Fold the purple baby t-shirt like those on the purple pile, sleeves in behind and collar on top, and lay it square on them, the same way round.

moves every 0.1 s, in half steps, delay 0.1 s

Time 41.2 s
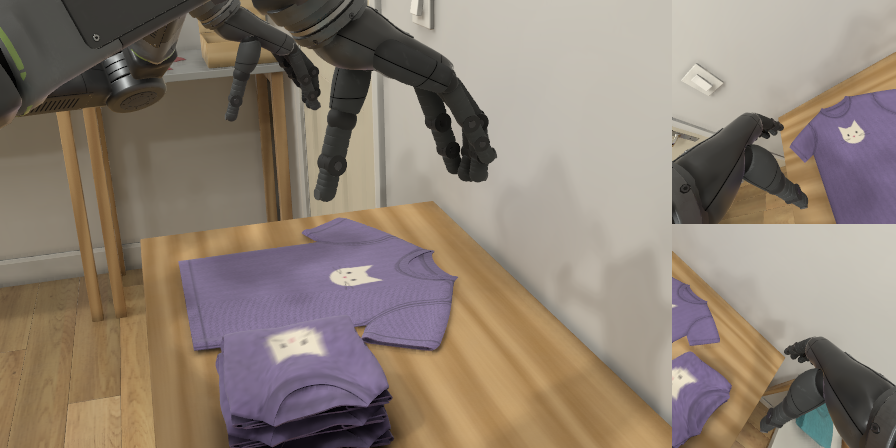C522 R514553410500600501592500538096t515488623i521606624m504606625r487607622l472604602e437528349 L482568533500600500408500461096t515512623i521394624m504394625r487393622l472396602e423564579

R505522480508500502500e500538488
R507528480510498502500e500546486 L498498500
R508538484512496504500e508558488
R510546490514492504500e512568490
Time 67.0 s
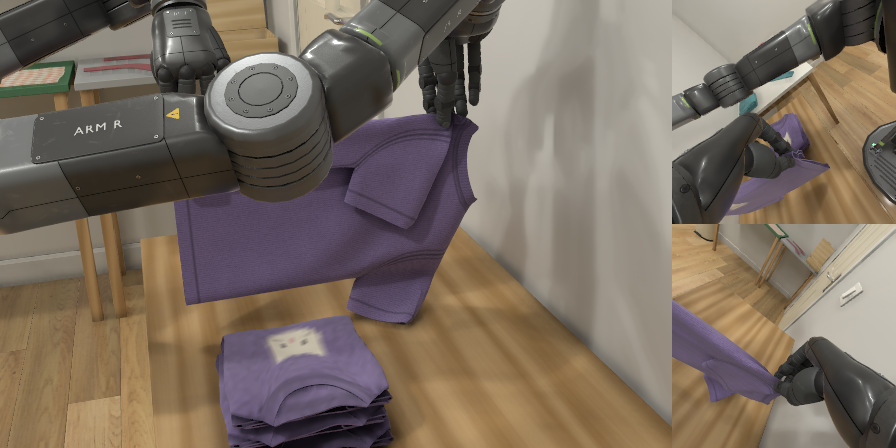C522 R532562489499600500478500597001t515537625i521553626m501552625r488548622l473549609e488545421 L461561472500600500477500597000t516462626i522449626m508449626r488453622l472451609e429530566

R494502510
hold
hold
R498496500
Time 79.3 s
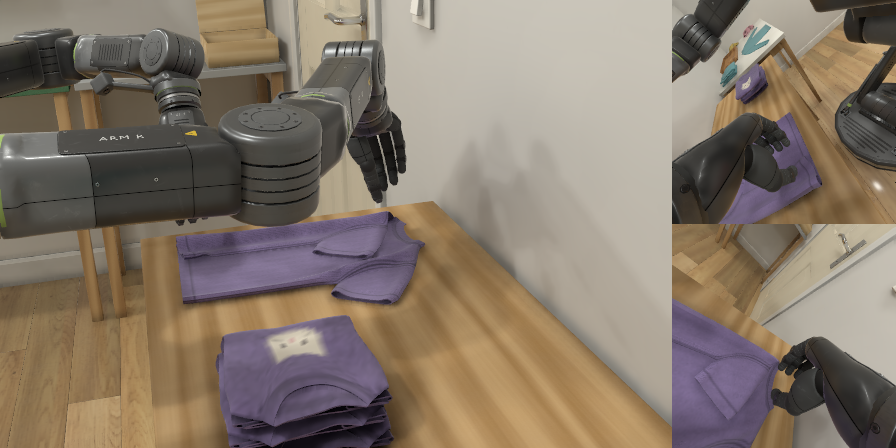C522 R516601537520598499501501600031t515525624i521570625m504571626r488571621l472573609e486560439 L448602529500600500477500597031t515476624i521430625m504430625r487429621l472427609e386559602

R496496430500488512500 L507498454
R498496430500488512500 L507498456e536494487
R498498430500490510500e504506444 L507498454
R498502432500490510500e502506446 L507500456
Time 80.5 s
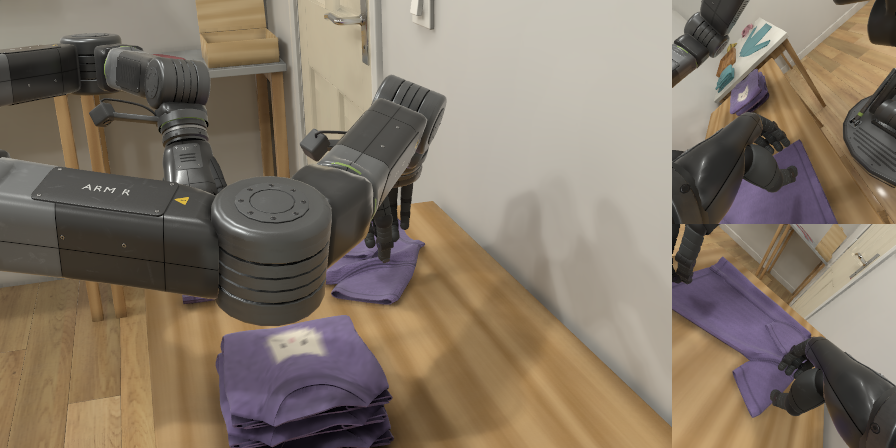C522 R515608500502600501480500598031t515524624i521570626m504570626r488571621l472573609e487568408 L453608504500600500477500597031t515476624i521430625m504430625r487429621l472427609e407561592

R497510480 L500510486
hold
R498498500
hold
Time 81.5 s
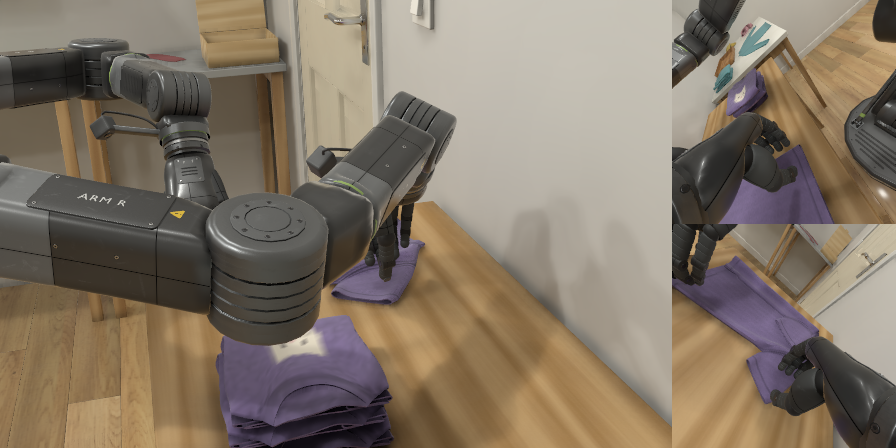C522 R514611495500600500477500597031t515524624i521570625m504570626r488571621l472573609e486570405 L454611501500600500477500597031t515476624i521430625m504430625r487429621l472427609e409563591

hold
R498502500 L498502500
R498506500 L498506498
R498512500 L498512498
R498512502 L498514498
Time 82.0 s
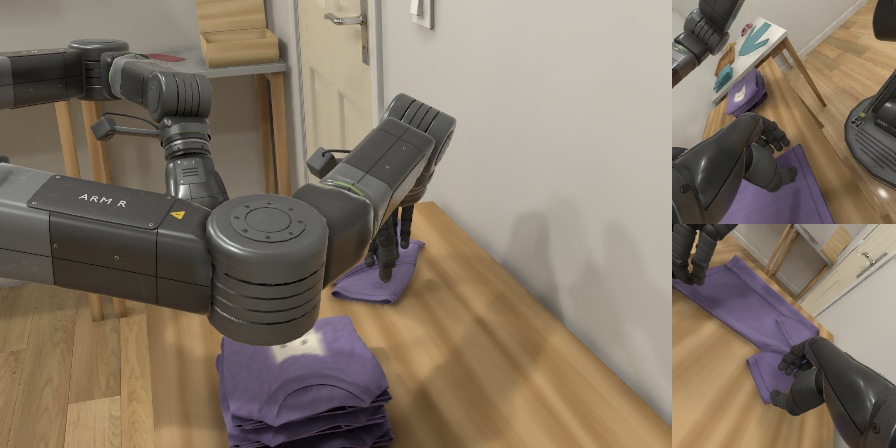C522 R514612496500600500477500597031t515524624i521570625m504570626r488571621l472573609e486570405 L454611502500600500477500597031t515476624i521430625m504430625r487429621l472427609e409563591

R498514502 L498514500
R496514500 L500514500
R496514500 L500516500
R498514500 L498516498
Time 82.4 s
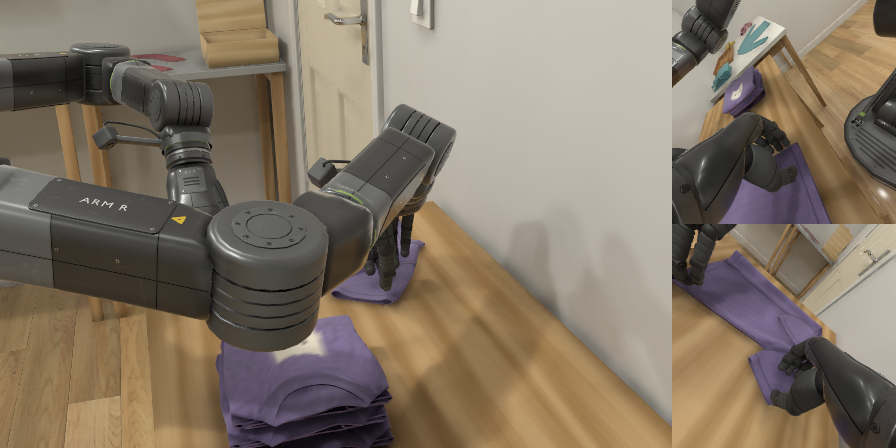C522 R514615496500600500477500597031t515524624i521570626m504570626r488571621l472573609e486572405 L454614501500600500477500597031t515476624i521430625m504430625r487429621l472427609e409565590

R500512500e502498504 L498514498
R498512500e500500502 L498512500
R498508500 L498512500
R498508500 L498510500m500499500
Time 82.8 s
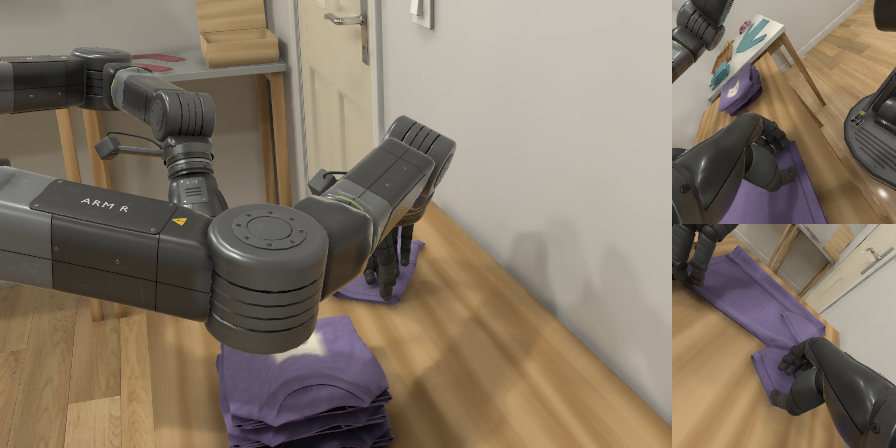C522 R514618496500600500477500597031t515524624i521570625m504570626r488571621l472573609e486572405 L454618501500600500477500597031t515476624i521430625m504430625r487429621l472427609e409567590

R498504500
Li500499500
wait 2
Rt500505500i500495500m500495500r500495500l500495500 Lt500496500i500504500m500504500r500504500l500505500
hold
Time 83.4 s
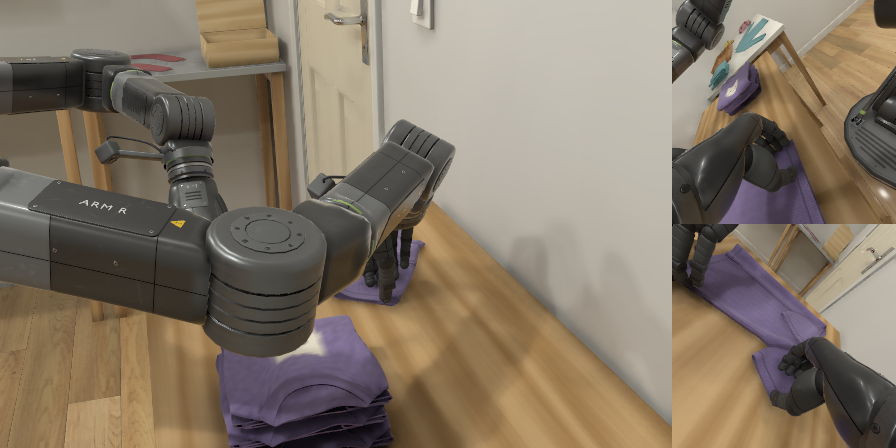C522 R514619496501600500478500597031t515523624i521570625m504570625r488571621l472573609e486573405 L454619501500600500477500597031t515476624i521430625m504430625r487429621l472427609e409567590

Rt500505500i500495500m500495500l500495500 Lt500496500r500504500l500505500
Rt500505500i500494500m500495500r500495500l500495500 L498502500t500496500i500504500m500504500r500504500l500505500
Rt500505500i500495500m500495500r500495500l500494500 Lt500496500i500504500r500504500l500505500
Ri500494500m500495500l500494500 Lt500496500i500504500m500504500r500504500l500505500
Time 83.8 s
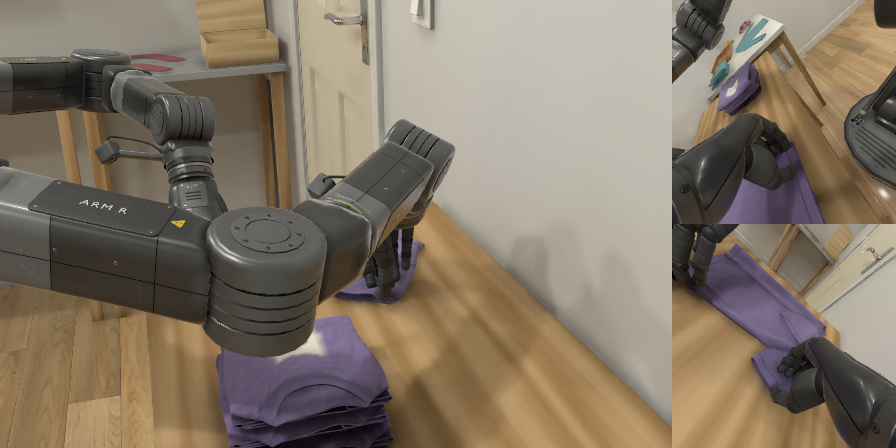C522 R514619496501600500478500597022t515528624i521565626m504564625r488565621l472567609e486573405 L454619501501600500477500597024t515473624i521434625m504434625r487433621l472433609e409567590

Rt500505500i500494500m500495500r500495500l500494500 Lt500496500i500504500m500504500r500504500l501505500
Rt500505500i500494500m500495500r500495500l500494500 Lt500496500i500504500r500504500l501505500
Rt500505500i500494500m500495500r500495500l500494500 Lt501495500i500504500m500504500r500504500l500505500
Rt500506500i500493500m500495500r500495500l501494500 Lt501495500i500505500m500504500r500504500l500504500
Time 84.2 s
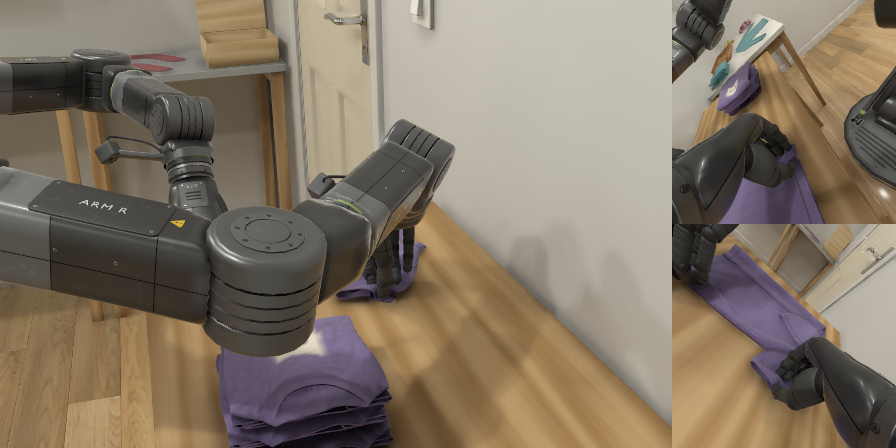C522 R514619496501600500478500597010t515533625i521558626m504558626r488559622l472560610e486573405 L454619501501600500477500597015t514470624i521439625m504439625r487439621l473439609e409567590

Rt500506500i500493500m500495500r500495500l501494500 Lt501495500i500505500r500504500l500504500
Rt500506500i500493499m500494500r500495500l500494500 Lt500495500i500505500m500504500r500504500l500505500
Rt500507499i500494498m500494499r500495500l500495500 Lt500495500i500505500m500504501r500505500
Rt500503499m500494499r500495500 Lt500494500i500505500r500505500l500505500
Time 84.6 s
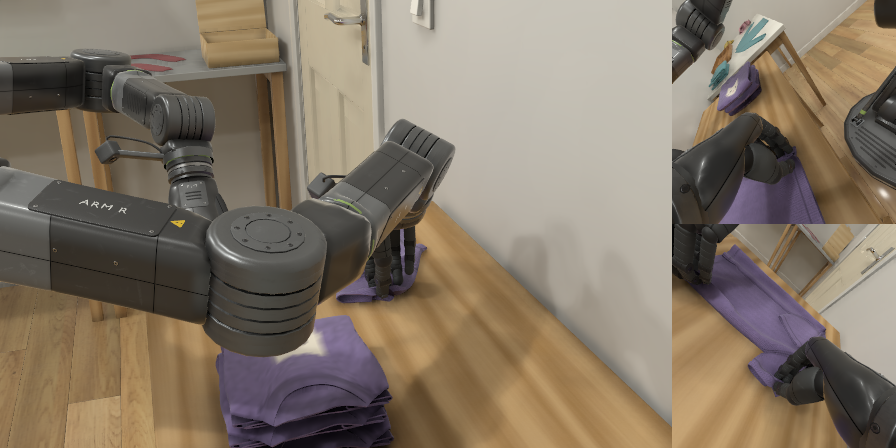C522 R514619496501600500478500597000t515537625i521552626m504553626r488553622l472552610e486573405 L454619501501600500477500597006t515465625i521444626m504443625r487443621l472445609e409567590

Rt501508498m500498499r500496500 Lt501493499i500506499m500505500r500505500l500505500
Rt501513496i499493498m500498499r500497500 Lt501492500i500507499m500506500r500505500
Rt501517495i499492497m500498498 Lt501496499i500507498r500505500
R498504498500500502500 Li500502499m500506499
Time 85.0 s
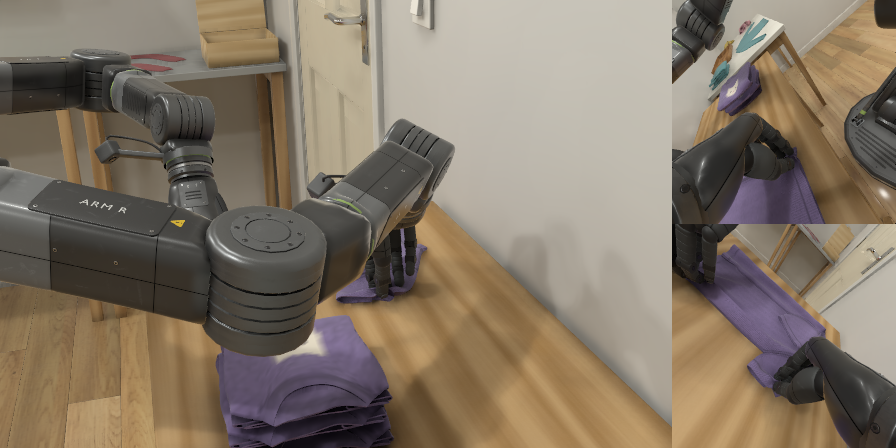C522 R514619496501600500477500597000t515537625i521550626m504550626r488548622l472549610e486573406 L454619501501600500477500597001t514464626i521447626m504447626r487449622l472451609e409567590

Lt501489497i499505498m500503498
Rt502519493i499489496m500496498 Lt502482494i499508497m500504497
Rt504531486i498482492m501492496 Lt503469488i498515494m500507496
Rt506543475i497475487m501489493 Lt506457478i497523490m501511494
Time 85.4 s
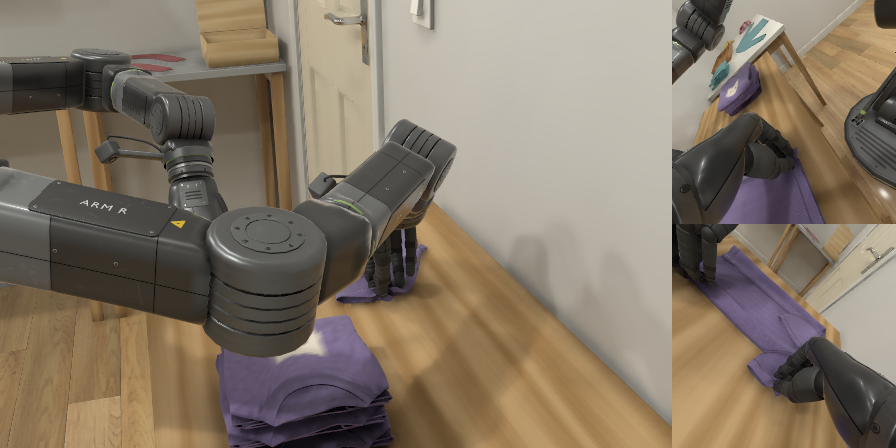C522 R514619496500600500477500597000t515539625i522551626m504550625r488547622l472549610e486573406 L454619501501600500477500597000t514464626i521447626m504449626r487452622l472451609e409567590

Lt506454474i497525488m501513493
Ri498474487 Li497525487
Ri497474487m503490495 Lt506454474
hold
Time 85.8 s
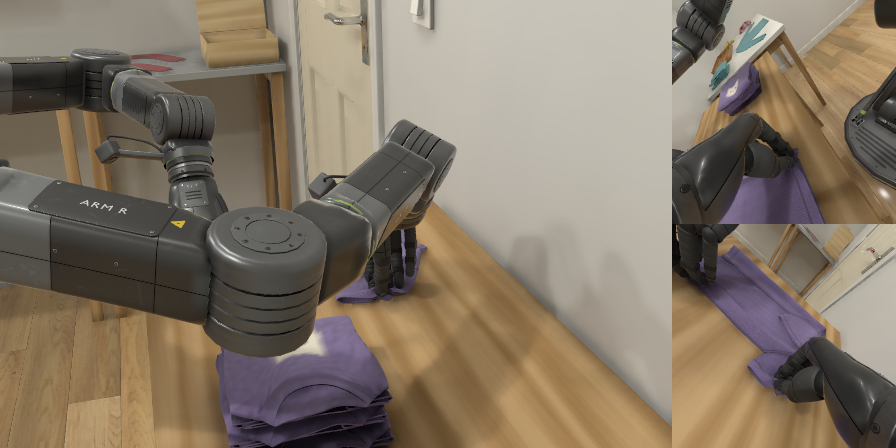C522 R514619496500600500477500597000t514541624i521552626m502549624r488547622l472549610e486573406 L454619501501600500477500597000t515462626i522448626m507448626r487452622l472451609e409567590

hold
Rm499489494
hold
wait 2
R498496498 L496502500
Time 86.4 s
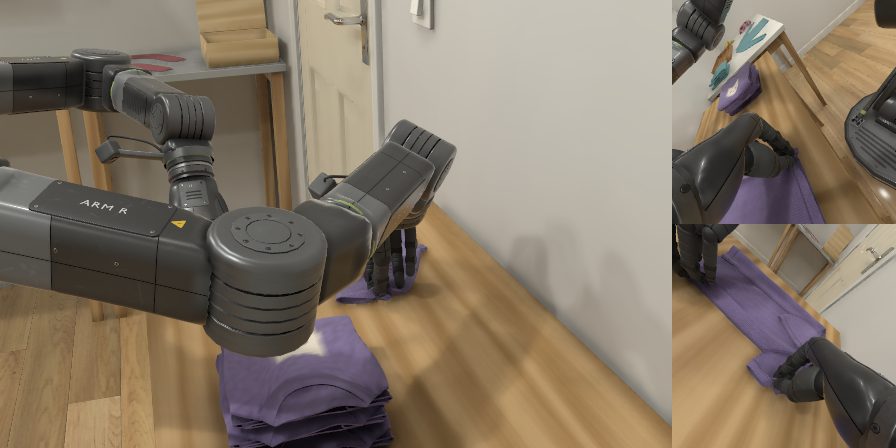C522 R514619496500600500477500597000t516541625i523552626m507550625r488547622l472549610e486573406 L454619501501600500477500597000t515462626i522448626m507448626r487452622l472451609e409567590

R498488500 L496498500
R498480502 L496494500
R498476504 L496492500
R496474504 L498490500
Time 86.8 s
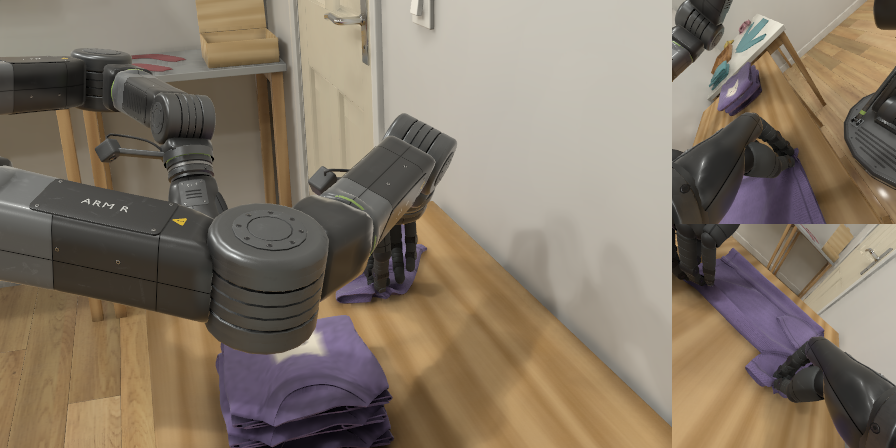C522 R514616496500600500477500597000t516541625i523552626m507550625r488547622l472549610e486572406 L454618501500600500477500597000t515462626i522448626m507448626r487452622l472451609e409567590

R496474506 L498488500e502488500
R496474508 L498486500
R496474510 L498486500
R496476510 L498488502498500500500
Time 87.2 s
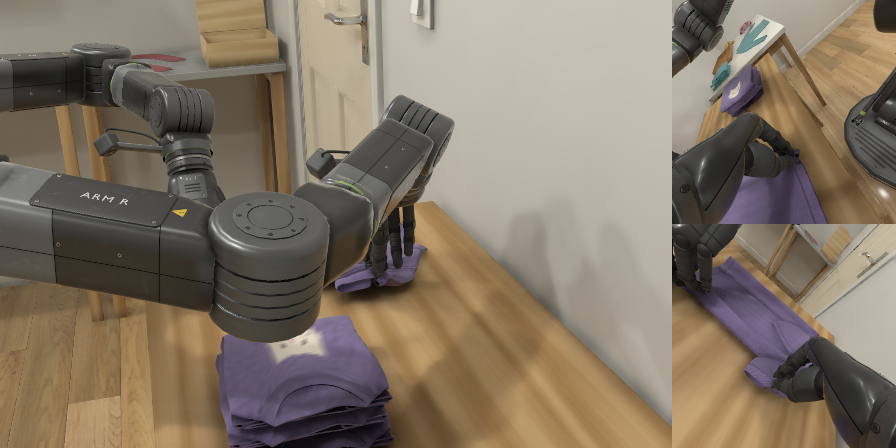C522 R514612498500600500477500597000t516541625i523552626m507550625r488547622l472549610e486570407 L454616501500600500477500597000t515462626i522448626m507448626r487453622l472451609e409565590

R496474514 L498488502496500500500
R495474518 L498488504494500498500
R493474522 L498488504492500498500
R493476524 L496488504492500498500
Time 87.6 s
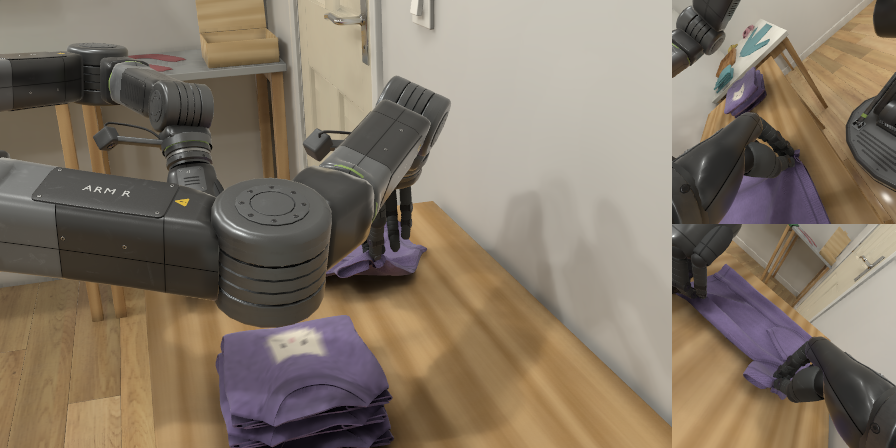C522 R513607501500600500477500597000t516541625i523552626m507550625r488547622l472549610e487568409 L454614502501600497477503597000t515462626i522448626m507448626r487453622l472451609e408565591

R491478526 L496490504492500500500
R491482528 L498490506492500500500
R491486528 L498492506492500498500
R491488530e503488526 L498492508492500498500
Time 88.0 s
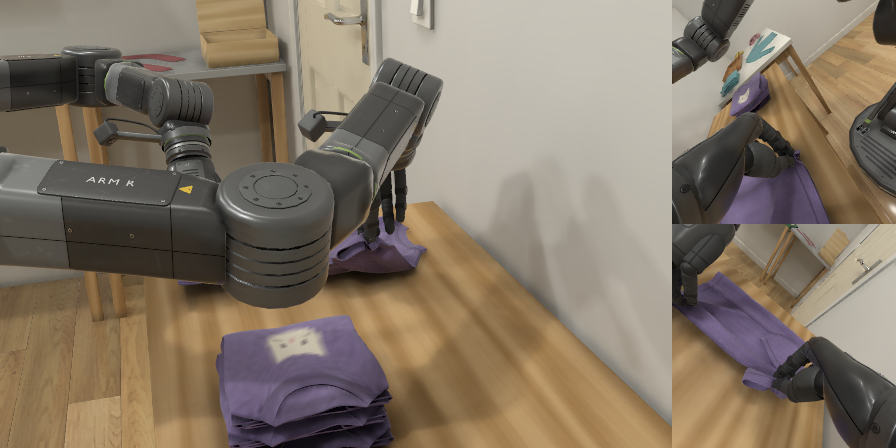C522 R512603506500600500477500597000t516541625i523552626m507550625r488547622l472549610e488566413 L454612503502600491477509597000t515462626i522448626m507448626r487453622l472451609e405566593

R491490532 L496492508490500498500
R491492534 L496492510490500498500
R491494532 L496494510490500498500
R491494532 L496496510490500498500
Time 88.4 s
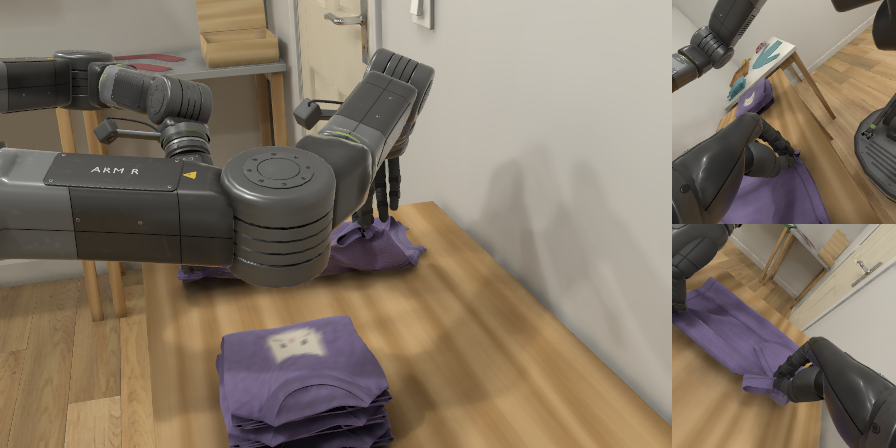C522 R510602513500600500477500597000t516541625i523552626m507550625r488547622l472549610e488564419 L453611504504599485478516596000t515462626i522448626m507448626r487453622l472451609e400568595

R491496532 L496498510490500498500
R491500532 L496498510490500498500
R491504530 L496500510492500498500
R491508528 L496502510492500498500
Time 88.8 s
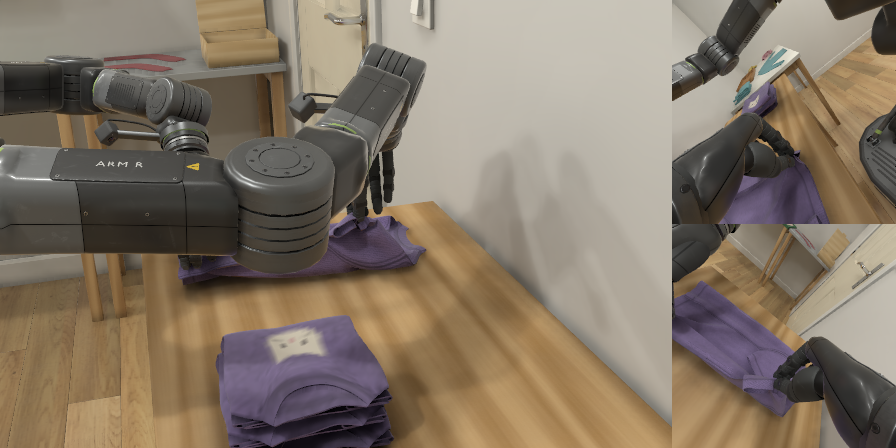C522 R509601519500600500477500597000t516541625i523552626m507550625r488547622l472549610e488564425 L453610506505597478478523595000t515461626i522448626m507448626r487453622l472451609e396570597

R491512526 L496502510492500498500
R491514524 L498502510492500498500
R493514524 L498502508492500498500
R493514522 L496502506492500498500
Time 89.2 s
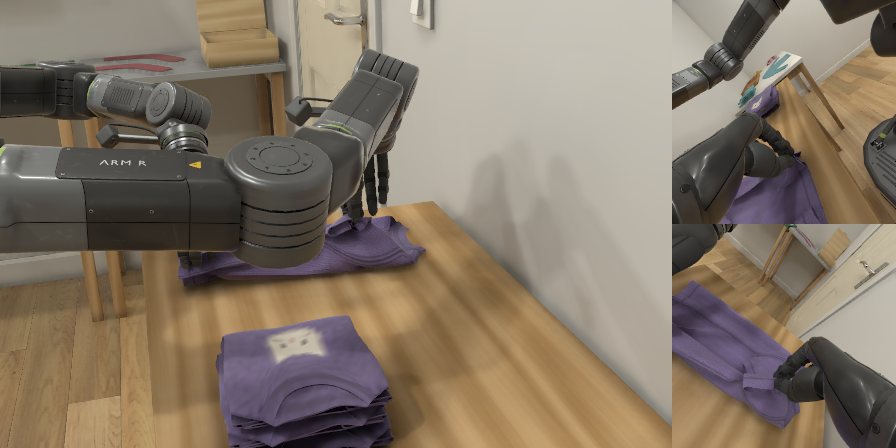C522 R507604525500600500477500597000t516541625i523552626m507550625r488547622l472549610e488565430 L453611508507596473478528593000t515461626i522447626m507448626r487453622l472451609e391572598

R493514520 L496502506492500500500
R494514516 L496504506492500500500
R496514516 L498506506494500498500
R496514514 L498506504494500498500
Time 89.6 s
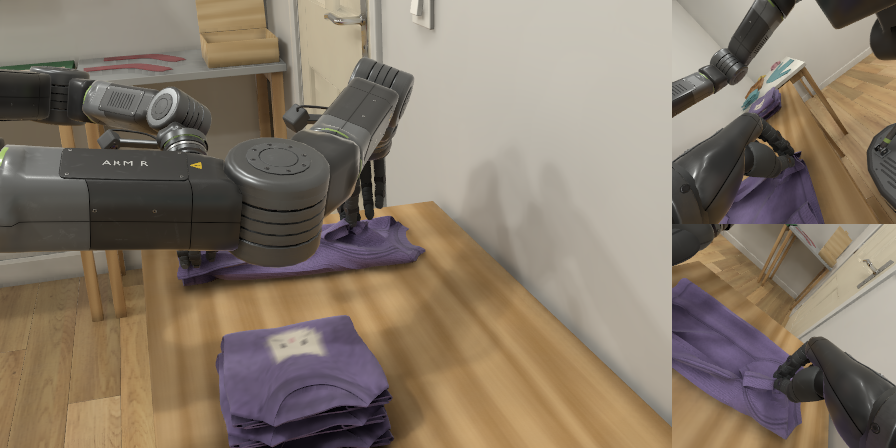C522 R506608529500600500477500597000t516541625i523552626m507550625r488547622l472549610e487566434 L452612510507594467478534592000t515461626i522447626m507448626r487453622l472451609e388575599

R496514512 L498504504
R496514510 L498504502496500500500
R496512508 L498504502496500500500
R498506504
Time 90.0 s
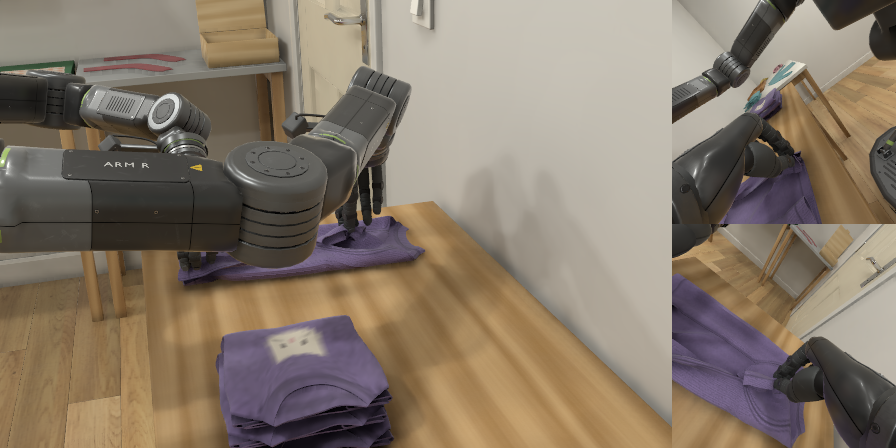C522 R506611532500600500477500597000t516541625i523552626m507550625r488547622l472549610e486568437 L452613511508593464479537591000t515461626i522447626m507448626r487453622l472451609e386576599

hold
hold
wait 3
R500498496e502492498 L498498496
Re502492498 L498498494
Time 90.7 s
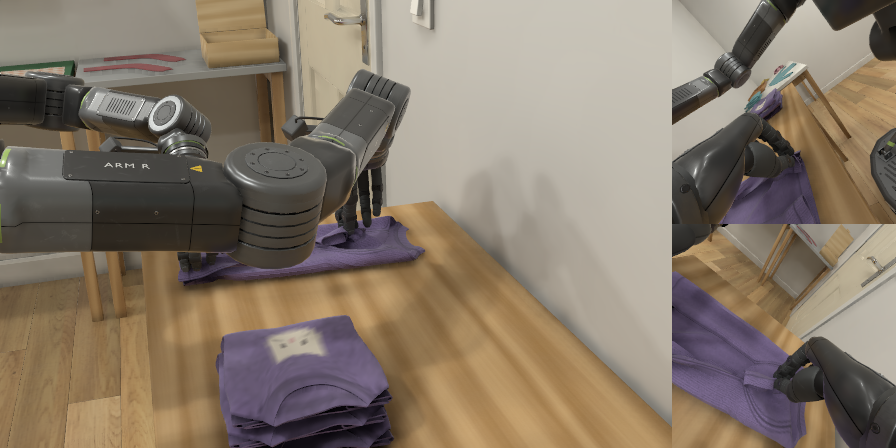C522 R506612533500600500477500597000t516541625i523552626m507550625r488547622l472549610e486569438 L452614511508593464479537590000t515461626i522447626m507448626r487453622l472451609e385577599

hold
hold
hold
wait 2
R498500500 L498500504496500498500
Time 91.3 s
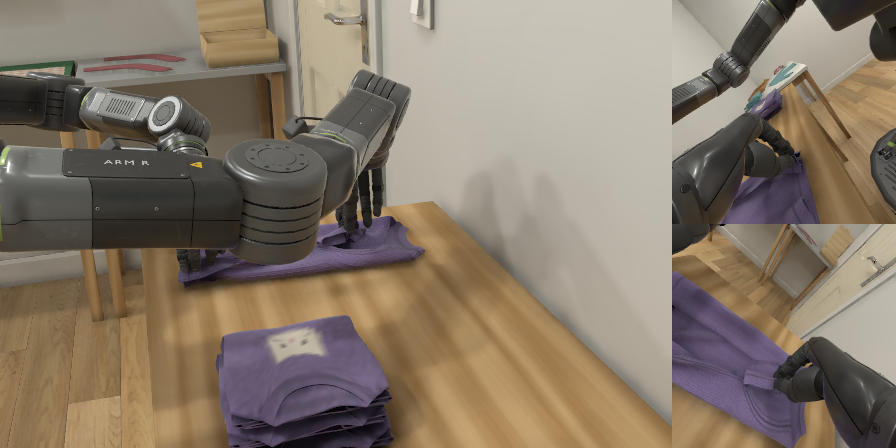C522 R506612532500600500477500597000t516541625i523552626m507550625r488547622l472549610e486567438 L452614510508593464479537590000t515461626i522447626m507448626r487453622l472451609e386577599

R498502502 L496500508492500498500
R496502504 L494502512490500498500
R496502506 L494500512490500498500
R496502506 L494502512490500498500
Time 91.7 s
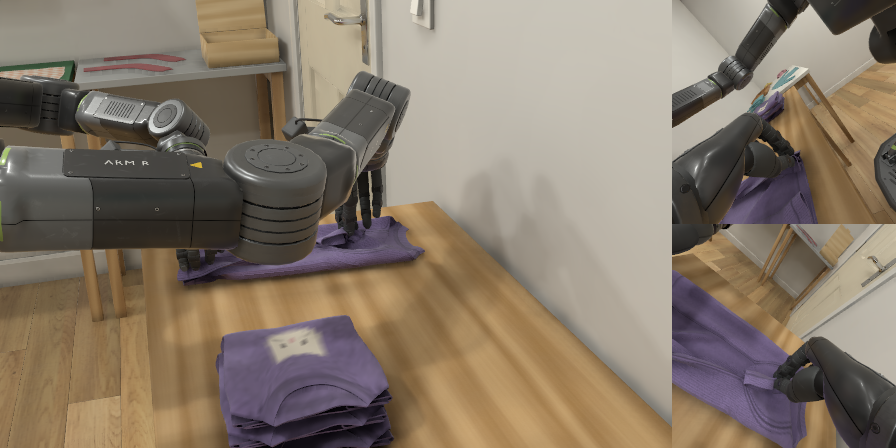C522 R506612533500600500477500597000t516541625i523552626m507550625r488547622l472549610e486568438 L451614512510591459479542588000t515461626i522447626m507448626r487453622l472451609e383579599

R498502504 L496500508492500498500e486504502
L498500504494500498500e492500502
hold
R498498498
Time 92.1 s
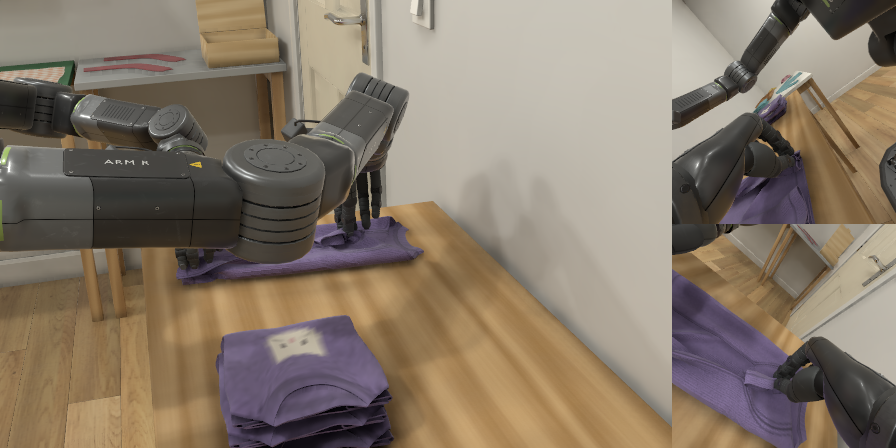C522 R505613534500600500477500597000t516541625i523552626m507550625r488547622l472549610e485568439 L451614514511588454480547586000t515461626i522447626m507448627r487453622l472451609e379580599

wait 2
R498498502t504537479i496478489m498491494r500502500l499502500 L498496502t505460478i497522489m498512493r500498500l500498501
R498498508t501516492i498497498m498502498r499512501l498511501 L496496506t502481490i498506496m497500496r500491501l498490501
R496496512t499490499i499513500m498514500r499524502l499518501 L496496512502500500500t500507498i499488499m497485499r499481501l499478501
R496494512t499480500i499518500m499519501r499522500l500519500 L496496512t500518499i500482499m498482499r500477501l500476500
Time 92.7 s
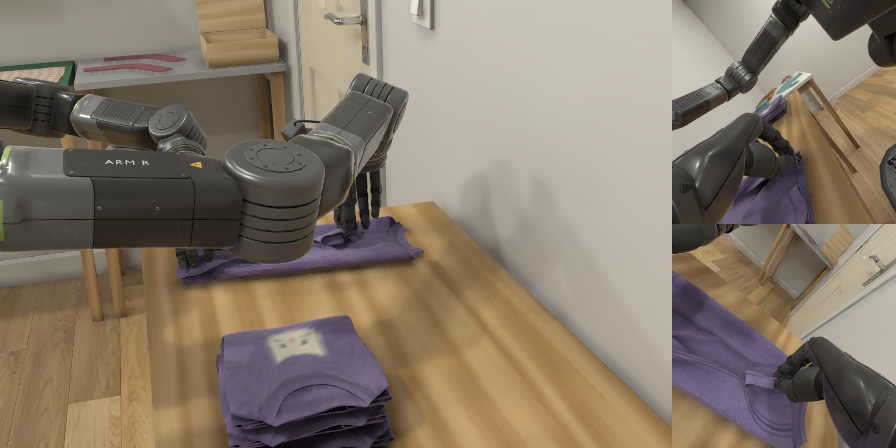C522 R505613535500600500477500597000t516542624i522553626m505551625r487550622l471552610e485568440 L450614515511588454480547586000t515461625i521446626m507446626r487450622l472449610e379579600

R496494514500502500500t500475501i499521499m499521501r501515499l501512499 L496494514506500502500t500521500i500481499m498482500r500485500l502485499
R496494514500504500500t500484501i499512499m499512501l501509499 L496494514510500502500t500516501i500488500m499491500r501492499l502493499
R494492514500504498500t500495500i500503499m500504500l501505499 L496492516512500502500t500505500i500497500m499498500
R496490512500504498500 L496490514512500502500m500501500
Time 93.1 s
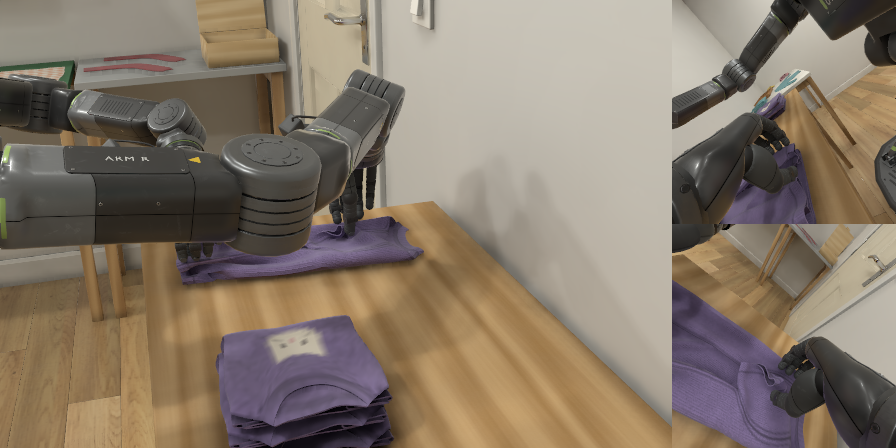C522 R504613538499600500479500598037t515521624i521574626m504572625r487572622l472571610e484568443 L450614518510590457480544588036t515479624i521427625m504427625r487429622l472427609e377578600

R496488510500504500500m500499500 L496488512514500502500t500498500r500499500
R498488504 L498486510514500504500
R498486500500502500500 L498486508514500504500
R498484500502504500500 L498484506516500502500
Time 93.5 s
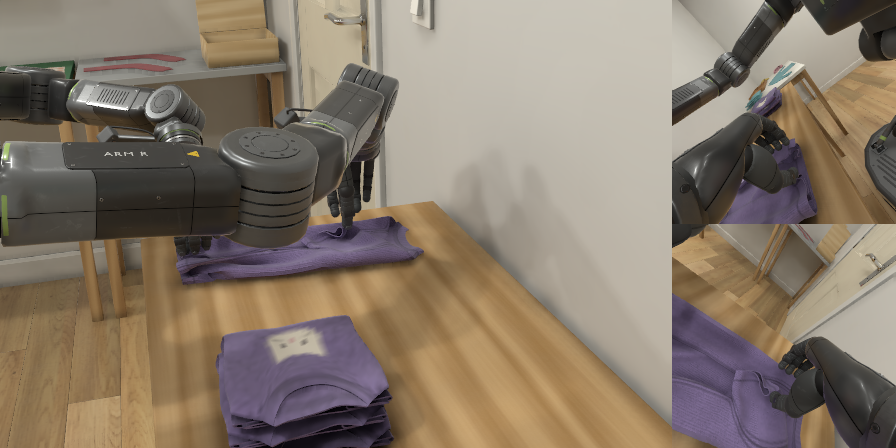C522 R504611541500600500481500598036t515521624i521572625m504572625r488573622l472574609e484566445 L449612521508593465479536591035t515478624i521428625m504428625r488428622l472426609e378574601

R498482500 L498482504516500502500
R500480498500502500500 L498480504514500502500
R498480498500502500500 L498478504514500504500
R498480500 L498476504514500502500
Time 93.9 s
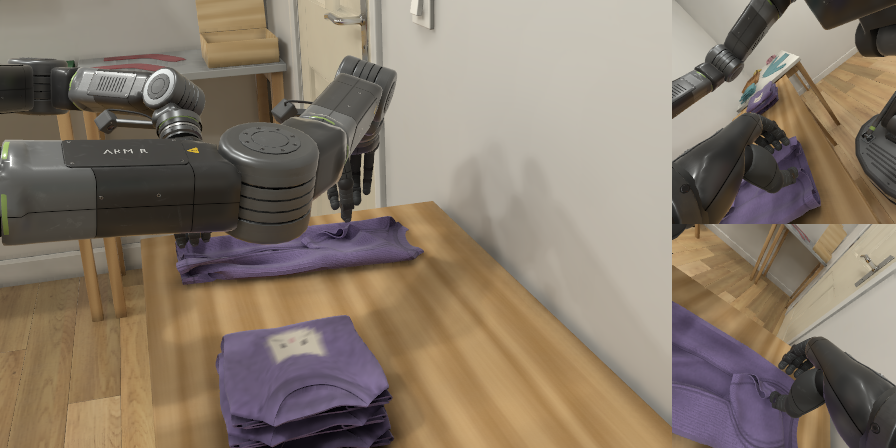C522 R504608541500600500483500599036t515521624i521572625m504572625r488573622l472574609e484565445 L449609523506597475478526594035t515478624i521428625m504428625r488428622l472426609e380570602

R498478498500502500500 L500476502514500502500
R498476498500502500500 L500478500512500502500
R498478498 L500478500512500502500
R500480498500502500500 L498478500510500502500
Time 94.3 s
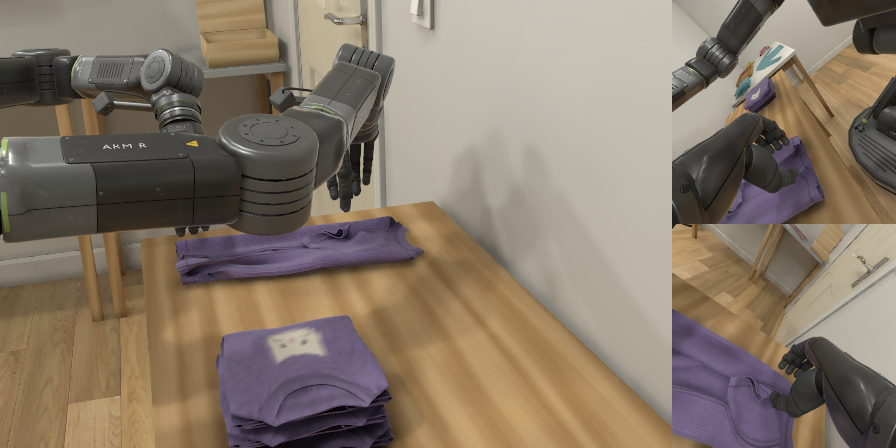C522 R504604541500600500484500599036t515521624i521572625m504572625r488573622l472574609e484563445 L448605525504599484477516596035t515478624i521428625m504428625r488428622l472426609e382567602

R500480498 L498478498510500502500e516478498
R498482498500502500500 L500482496508500502500
L500488496
hold
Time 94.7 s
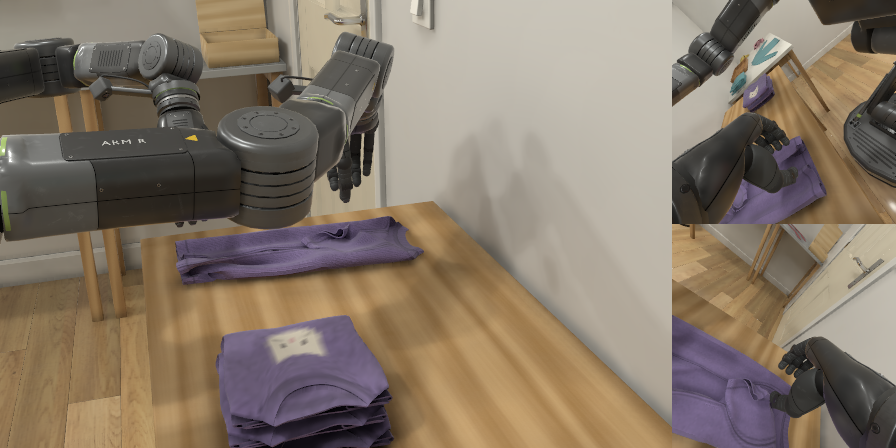C522 R504601541500600500485500599036t515521624i521572625m504572625r488573622l472574609e485561445 L448601525503600491477510597035t515478624i521428625m504428625r488428622l472426609e385563602

hold
hold
L502498484508500502500
L507500470516500504500
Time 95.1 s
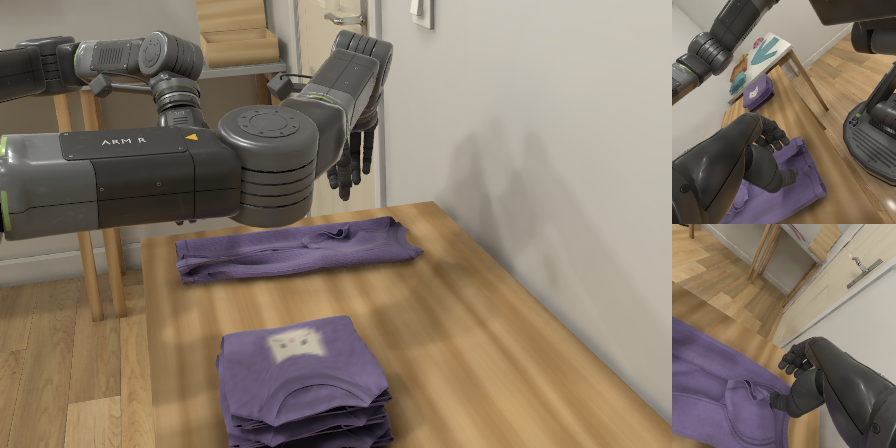C522 R504600541500600500486500599036t515521624i521572625m504572625r488573622l472574609e485561445 L448601525502600491477509597035t515478624i521428625m504428625r488428622l472426609e385563602

R500496496 L509500460522502505500
L511502458524500505500
L511506458526500505500
L511510460528500505500
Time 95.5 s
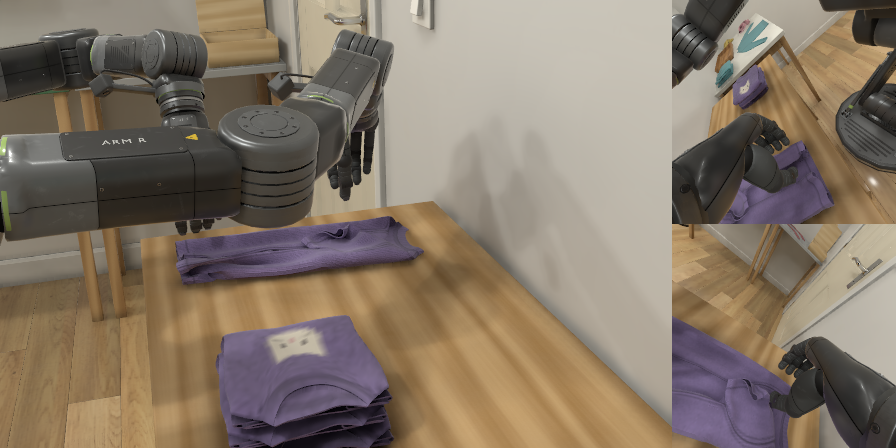C522 R504600541500600500486500599036t515521624i521572625m504572625r488573622l472574609e485561445 L451601518498600506477493597035t515478624i521428625m504428625r488428622l472426609e397560598

L509512464530500505500
L509514472532500507500
L507520480530500507500
R498498498 L506524486526500505500e547482461
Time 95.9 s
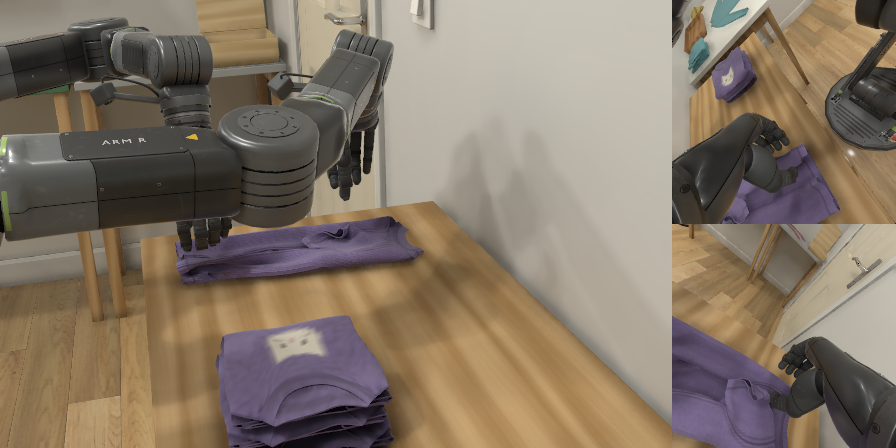C522 R504600541500600500486500599036t515521624i521572625m504572625r488573622l472574609e485561445 L453604513493596527478472594035t515478624i521428625m504428625r488428622l472426609e411555590

L504528492522500505500e537488467
L502528496518500503500
L500526500510500502500
L498520504
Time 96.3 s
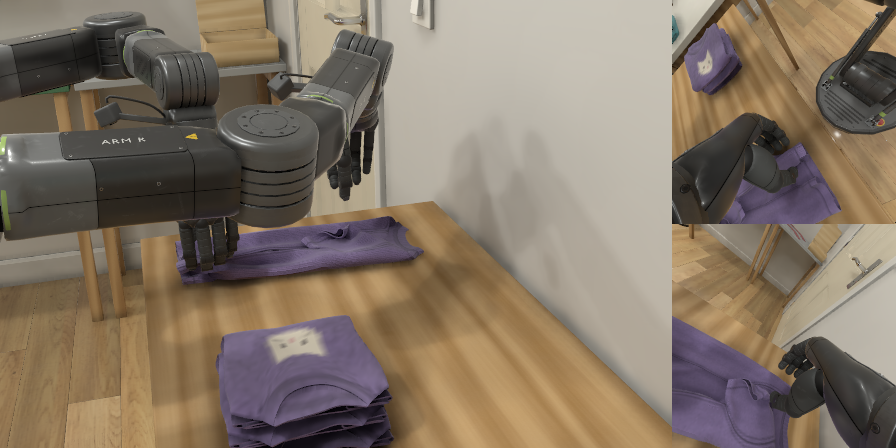C522 R504600541500600500486500599036t515521624i521572625m504572625r488573622l472574609e485561445 L453610512491591541479458588035t515478624i521428625m504428625r488428622l472426609e419553583

L496512504
hold
hold
hold
Lt500496500i500504500m500505500r500505500l500504500
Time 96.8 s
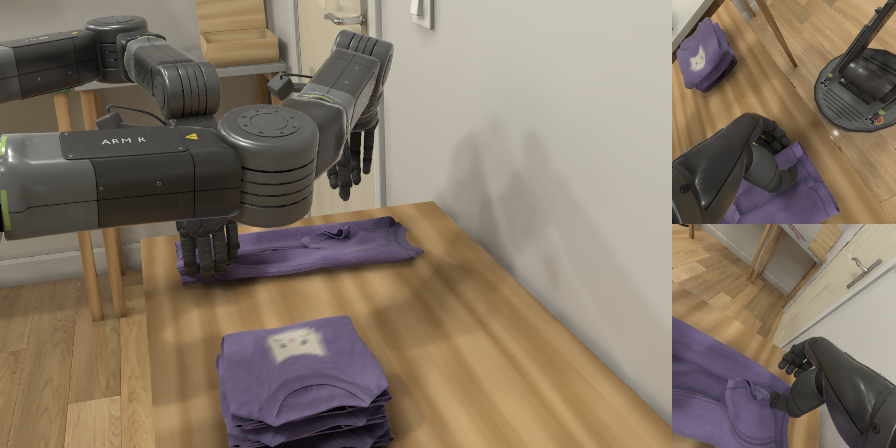C522 R504600541500600500486500599036t515521624i521572625m504572625r488573622l472574609e485561445 L453613513490591541479458588035t515478624i521428625m504428625r488428622l472426609e420554583

hold
L500496500t500496500i500504500r500505500l500504500
Lt500496500i500504500m500505500r500505500l500505500
Li500504500r500505500l500505500
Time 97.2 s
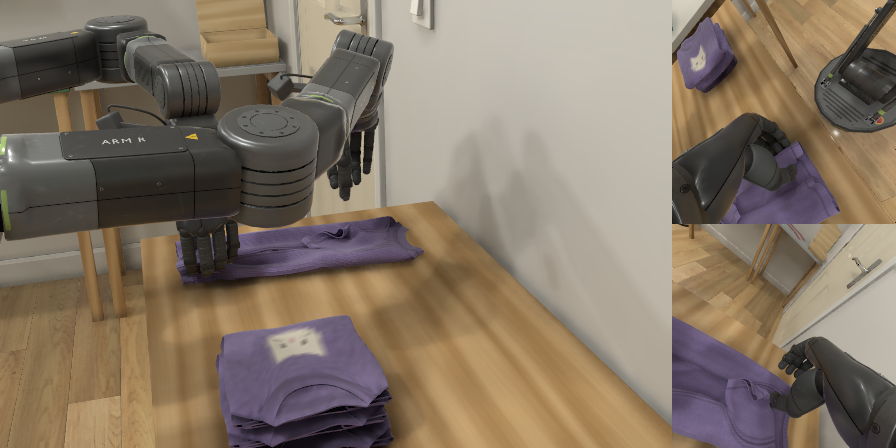C522 R504600541500600500486500599036t515521624i521572625m504572625r488573622l472574609e485561445 L453612513490591541479458588027t515474624i521432625m504433625r488433622l472430609e419554583

Lt500497500i500504500m500505500r500505500l500505500
Lt500496500i500505500m500505500r500505500l500506500
Li500505500m500505500r500505500l500506500
Lt500496500i500505500m500505500r500505500l500506500
